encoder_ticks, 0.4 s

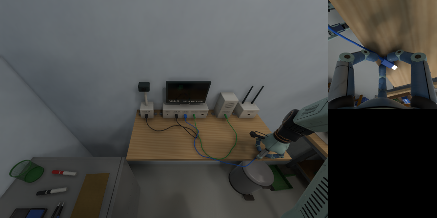R joints 39 21 112 8 41 13, 333 -280 4, -1 0 -100, 54 -84 -1, 24, tips 0 -20 133, 17 10 133, -17 10 133. Torso joints 268. Base. Head 0 44. Camera 55 210 591, 72 0 -70, 0 -100 0
2489,2290,3326,2136,2511,2191,24,0,-20,133,17,10,133,-17,10,133,268,0,0,2048,2049,2550

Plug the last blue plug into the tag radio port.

2490,2290,3326,2136,2511,2191,15,0,-15,132,13,8,133,-15,9,133,268,0,0,2048,2049,2550
